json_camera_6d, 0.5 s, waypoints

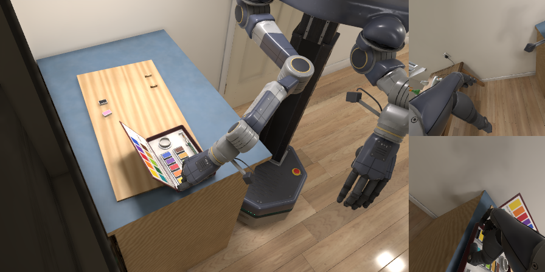R -33 145 969, -21 44 87, -85 36 -38, 28, tips 16 17 107, 16 77 108, 6 43 74, -10 40 66, -21 39 59. L 352 111 767, -8 64 77, 51 -63 58, 96, tips 15 12 123, 21 -106 124, 4 -106 125, -13 -107 122, -28 -104 102. Base. Camera 877, 8 -64 -76
{"right": {"position": [-0.033, 0.145, 0.969], "rotation": [0.483, 0.824, -0.298, -0.850, 0.359, -0.384], "gripper": 0.028, "thumb": [0.016, 0.017, 0.107], "index": [0.016, 0.077, 0.108], "middle": [0.006, 0.043, 0.074], "ring": [-0.010, 0.040, 0.066], "little": [-0.021, 0.039, 0.059]}, "left": {"position": [0.352, 0.111, 0.767], "rotation": [-0.857, -0.436, 0.276, 0.510, -0.635, 0.581], "gripper": 0.096, "thumb": [0.015, 0.012, 0.123], "index": [0.021, -0.106, 0.124], "middle": [0.004, -0.106, 0.125], "ring": [-0.013, -0.107, 0.122], "little": [-0.028, -0.104, 0.102]}, "base": [0.000, 0.000, 0.000]}

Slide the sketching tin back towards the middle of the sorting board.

{"right": {"position": [-0.034, 0.162, 0.986], "rotation": [0.484, 0.821, -0.301, -0.850, 0.360, -0.386], "gripper": 0.028, "thumb": [0.016, 0.017, 0.107], "index": [0.016, 0.077, 0.107], "middle": [0.006, 0.044, 0.073], "ring": [-0.010, 0.040, 0.066], "little": [-0.021, 0.039, 0.059]}, "left": {"position": [0.352, 0.111, 0.767], "rotation": [-0.857, -0.436, 0.275, 0.510, -0.635, 0.580], "gripper": 0.096, "thumb": [0.015, 0.012, 0.123], "index": [0.021, -0.106, 0.124], "middle": [0.004, -0.106, 0.125], "ring": [-0.013, -0.107, 0.122], "little": [-0.028, -0.104, 0.102]}, "base": [0.000, 0.000, 0.000]}
